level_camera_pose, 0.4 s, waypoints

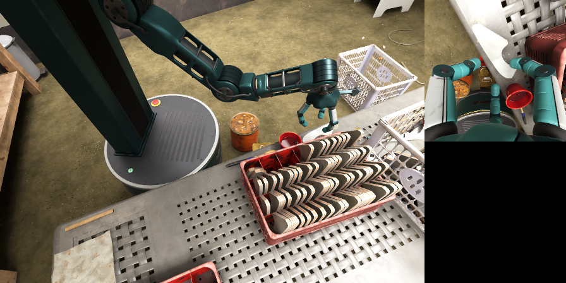R 302 641 512, 7 99 -12, -55 -7 -83, 59, tips 0 -38 153, 33 19 153, -33 19 152. Camera 697, -8 81 58, 99 10 0
R575660378507599488445493417059t500500500i500500500m500500500

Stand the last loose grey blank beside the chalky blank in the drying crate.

R576669377504600494446497416030t500515500i488493499m511493499
